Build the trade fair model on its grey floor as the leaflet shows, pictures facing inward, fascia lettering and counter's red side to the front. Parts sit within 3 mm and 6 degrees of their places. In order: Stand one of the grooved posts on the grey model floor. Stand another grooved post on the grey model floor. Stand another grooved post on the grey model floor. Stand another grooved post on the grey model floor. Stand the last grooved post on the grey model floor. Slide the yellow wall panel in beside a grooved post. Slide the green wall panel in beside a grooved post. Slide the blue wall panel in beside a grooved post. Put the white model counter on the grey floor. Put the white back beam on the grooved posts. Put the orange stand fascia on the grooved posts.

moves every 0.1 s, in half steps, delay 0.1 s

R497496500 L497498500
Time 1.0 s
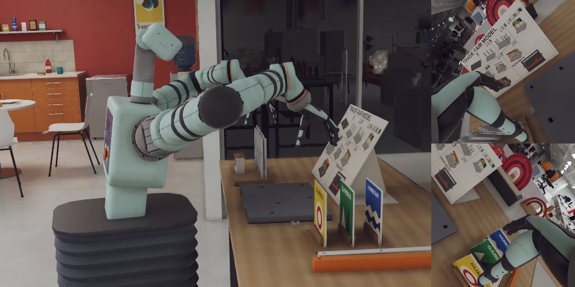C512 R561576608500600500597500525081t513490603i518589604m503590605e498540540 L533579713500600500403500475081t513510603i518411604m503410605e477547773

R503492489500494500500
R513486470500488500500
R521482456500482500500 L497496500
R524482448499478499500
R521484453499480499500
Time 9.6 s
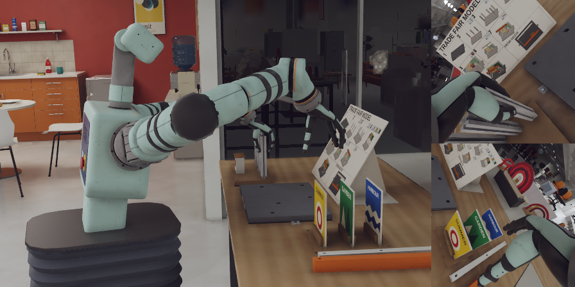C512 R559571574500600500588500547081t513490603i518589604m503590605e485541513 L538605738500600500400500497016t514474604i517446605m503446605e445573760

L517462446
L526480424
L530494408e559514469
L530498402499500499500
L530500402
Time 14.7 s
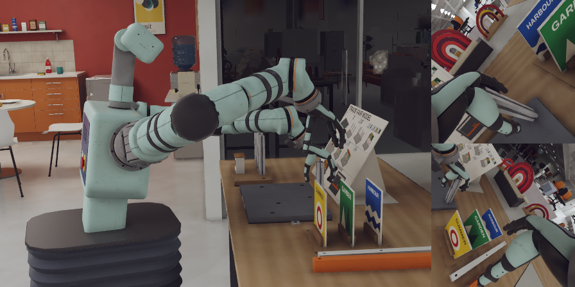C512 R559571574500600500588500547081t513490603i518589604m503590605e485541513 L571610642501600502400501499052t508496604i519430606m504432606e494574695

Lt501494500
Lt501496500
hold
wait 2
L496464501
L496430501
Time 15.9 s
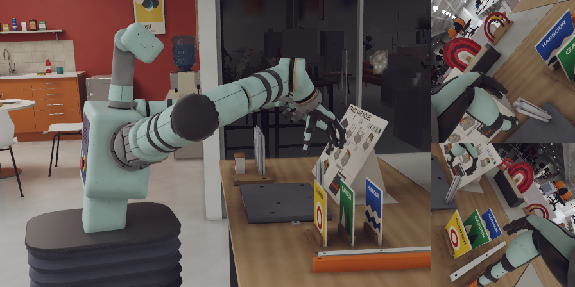C512 R559571573500600500588500547081t513490603i518589604m503590605e485541513 L568587648501600502400501500045t510489604i518432606m504432606e494563703

L466492605499498501500e474506593
L466498607
L466498605
L464498603
L466500605
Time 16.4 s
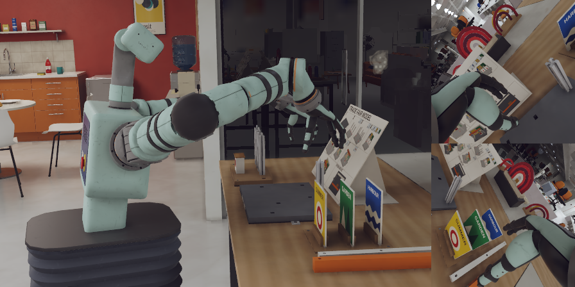C512 R559571574500600500588500547081t513490603i518589604m503590605e485541513 L559585679502600501400502499045t510489604i518432606m504432606e484565728

L466500605
L466500607
L466500607500498503500
L466500605
L464498603
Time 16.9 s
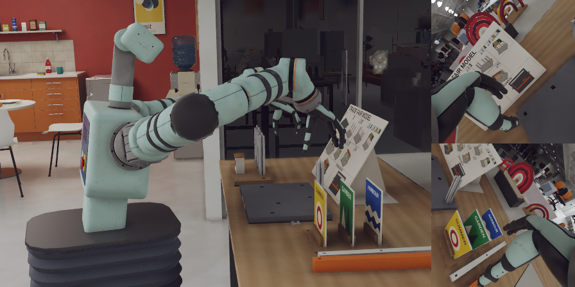C512 R559571574500600500588500547081t513490603i518589604m503590605e485541513 L551585705501600500400501498045t510489604i518432606m504432606e469567747

L464498603
L467498603500498500500
L467498603
L467498603
L467500600
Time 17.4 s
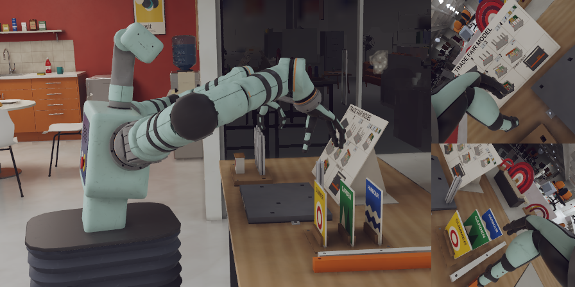C512 R559571574500600500588500547081t513490603i518589604m503590605e485541513 L542585737501600500400501497045t510489604i518432606m504432606e452568757

L470514586499500501500e465516516
L477532568
L487554541
L494568517
L496568504
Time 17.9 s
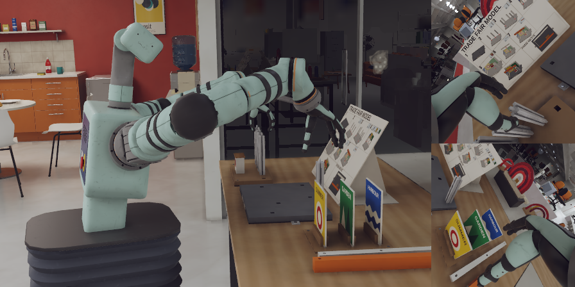C512 R559571574500600500588500547081t513490603i518589604m503590605e485541513 L537597753500600499400500497045t510489604i518432606m504432606e444575761

L496560499
L497548497
L499536499
L497518500
L497504500
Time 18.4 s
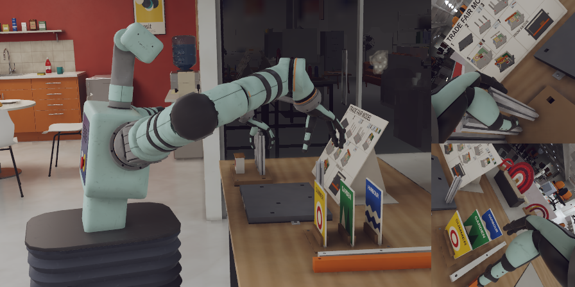C512 R559571574500600500588500547081t513490603i518589604m503590605e485541513 L537610753500600499400500497045t510489604i518432606m504432606e442581761

hold
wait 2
L499496499
L500496497
hold
hold
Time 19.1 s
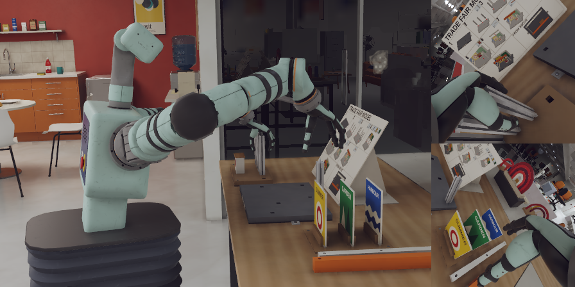C512 R559571574500600500588500547081t513490603i518589604m503590605e485541513 L537610753500600500400500497045t510489604i518432606m504432606e442581760

hold
Lt502486501i499512500m500512500
Lt502484500i500513500m500513500
Li500512499m500512499
hold
hold
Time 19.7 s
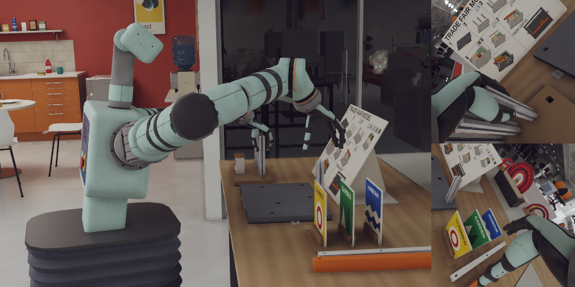C512 R559571574500600500588500547081t513490603i518589604m503590605e485541513 L537610753500600500400500497018t512475604i518445605m504445605e442581760

Lt501497500i499503500m499503500
Lt501495500i499504500m499504500
Lt502494499i499506500m499505499
Lt502492498m500505498
Lt502491497i500506498m501505498
Lt502490497
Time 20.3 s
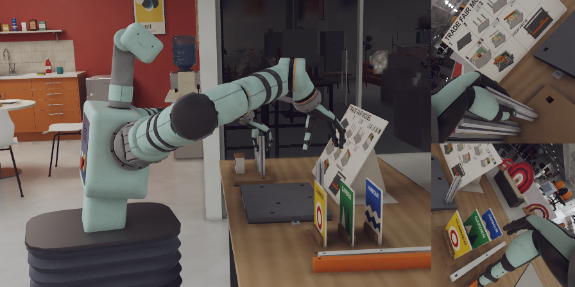C512 R559571574500600500588500547081t513490603i518589604m503590605e485541513 L537610753500600500400500497016t513475605i517447606m503447605e442581760

hold
L497492500
L497470497
L500448492
L510452470
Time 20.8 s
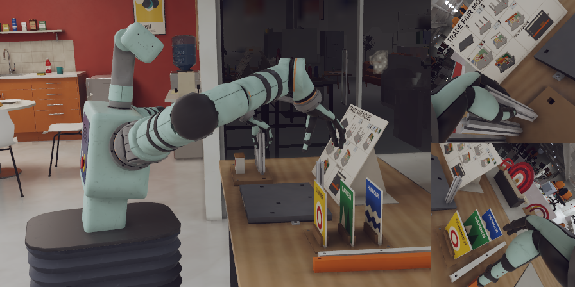C512 R559571574500600500588500547081t513490603i518589604m503590605e485541513 L538603751500600500400500497016t513475605i517447606m503447605e443578760

L521464445
L533482422
L538496408
L540500401
L540500401
